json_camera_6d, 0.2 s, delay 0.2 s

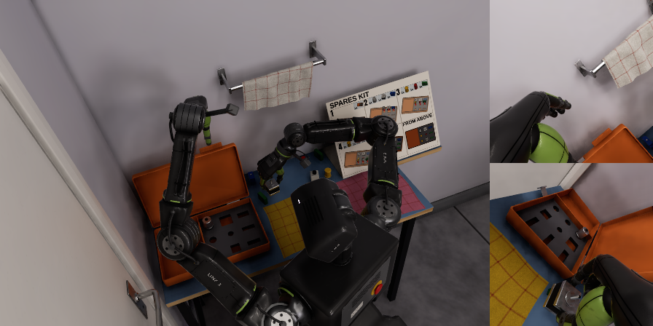R 96 78 1418, 9 61 79, -90 39 -19, 23, tips 15 20 124, 16 71 125, 6 45 63, -10 42 56, -22 42 51. L -112 -112 1117, 10 43 90, 17 88 -44, 96, tips 15 12 123, 21 -106 124, 4 -106 125, -13 -107 122, -28 -104 102. Base. Camera 1152, -15 -70 -69
{"right": {"position": [0.096, 0.078, 1.418], "rotation": [0.424, 0.690, -0.587, -0.901, 0.388, -0.195], "gripper": 0.023, "thumb": [0.015, 0.020, 0.124], "index": [0.016, 0.071, 0.125], "middle": [0.006, 0.045, 0.063], "ring": [-0.010, 0.042, 0.056], "little": [-0.022, 0.042, 0.051]}, "left": {"position": [-0.112, -0.112, 1.117], "rotation": [0.980, -0.199, -0.011, 0.174, 0.881, -0.441], "gripper": 0.096, "thumb": [0.015, 0.012, 0.123], "index": [0.021, -0.106, 0.124], "middle": [0.004, -0.106, 0.125], "ring": [-0.013, -0.107, 0.122], "little": [-0.028, -0.104, 0.102]}, "base": [0.000, 0.000, 0.000]}

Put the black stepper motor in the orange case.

{"right": {"position": [0.029, 0.118, 1.383], "rotation": [0.347, 0.722, -0.599, -0.932, 0.334, -0.137], "gripper": 0.008, "thumb": [0.017, 0.043, 0.119], "index": [0.018, 0.048, 0.119], "middle": [0.006, 0.045, 0.063], "ring": [-0.011, 0.042, 0.057], "little": [-0.022, 0.042, 0.051]}, "left": {"position": [-0.113, -0.112, 1.118], "rotation": [0.980, -0.200, -0.011, 0.174, 0.880, -0.442], "gripper": 0.096, "thumb": [0.015, 0.012, 0.123], "index": [0.021, -0.106, 0.124], "middle": [0.004, -0.106, 0.125], "ring": [-0.013, -0.107, 0.122], "little": [-0.028, -0.104, 0.102]}, "base": [0.000, 0.000, 0.000]}
